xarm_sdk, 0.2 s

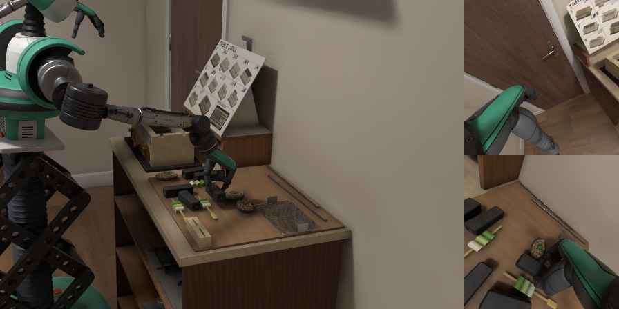R 408 -475 880, -14 3 -99, 98 -14 -14, 13, tips 15 27 124, 15 67 125, 7 44 67, -10 40 59, -21 40 54. L 364 497 1189, 0 0 -100, -100 0 0, 96, tips 15 12 123, 21 -106 124, 4 -106 125, -13 -107 122, -28 -104 102. Base. Camera -363 -1726 1525, 51 79 -34, 84 -53 5
right.set_servo_cartesian([407.6, -475.0, 880.4, -171.8, -0.5, 81.8])
right.set_gripper_position(119)
right.move_thumb(15.2, 27.3, 124.1)
right.move_index(14.7, 67.4, 125.0)
right.move_middle(6.8, 44.1, 66.6)
right.move_ring(-9.5, 39.9, 59.2)
right.move_little(-21.0, 39.6, 53.7)
left.set_servo_cartesian([363.8, 497.0, 1188.7, -180.0, 0.0, -90.0])
left.set_gripper_position(850)
left.move_thumb(15.1, 12.0, 123.1)
left.move_index(21.1, -105.7, 124.2)
left.move_middle(4.0, -106.2, 125.3)
left.move_ring(-12.5, -106.9, 121.5)
left.move_little(-28.1, -104.4, 102.2)
base.move(0.0, 0.0, 0.0)

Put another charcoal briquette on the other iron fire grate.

right.set_servo_cartesian([413.0, -430.5, 910.1, -170.3, -0.6, 92.3])
right.set_gripper_position(0)
right.move_thumb(16.1, 40.0, 120.5)
right.move_index(16.7, 53.6, 121.2)
right.move_middle(6.9, 44.1, 63.6)
right.move_ring(-9.5, 40.9, 57.2)
right.move_little(-21.0, 40.6, 51.7)
left.set_servo_cartesian([363.9, 497.4, 1188.6, -180.1, -0.1, -90.0])
